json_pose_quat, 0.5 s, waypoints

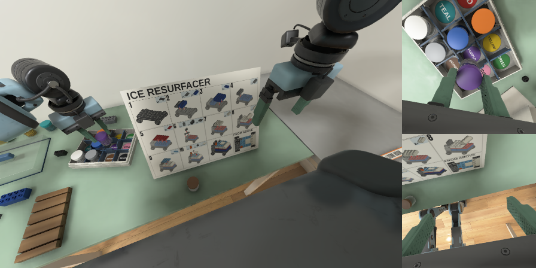R 366 -280 243, 0 0 -100, 0 -100 0, 110. L 579 215 107, 0 0 -100, 48 -88 0, 37. Base. Camera 205 -24 478, 57 -20 -80, -33 -95 0
{"right": {"position": [0.366, -0.280, 0.243], "rotation": [0.000, 1.000, 0.000, 0.000], "gripper": 0.110}, "left": {"position": [0.579, 0.215, 0.107], "rotation": [0.000, 0.969, 0.248, 0.000], "gripper": 0.037}, "base": [0.000, 0.000, 0.000]}

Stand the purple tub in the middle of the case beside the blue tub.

{"right": {"position": [0.366, -0.280, 0.244]}, "left": {"position": [0.589, 0.215, 0.103], "rotation": [0.000, 0.969, 0.248, 0.003], "gripper": 0.032}}
